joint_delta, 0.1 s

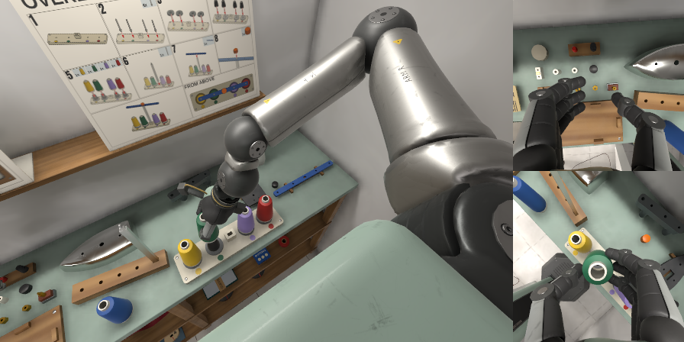R joints 101 41 -117 135 -50 -25 -147, 421 -79 201, 28 31 -91, 78 -62 3, 41, tips 0 -31 145, 23 19 146, 0 28 146, -23 20 147. L joints 97 69 -118 97 -52 -6 -162, 561 440 151, 29 -4 -95, -14 -99 0, 39, tips 0 29 145, 23 -28 146, 0 -28 146, -23 -28 147. Torso joints 832. Base. Camera 119 -39 752, 53 -34 -78, -54 -84 0

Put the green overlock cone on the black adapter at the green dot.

R488500496486507506486485t500510498i500495498m500495499r500494499 L500500500500500500500501t500500500i500500500m500500500r500501500 B500500500
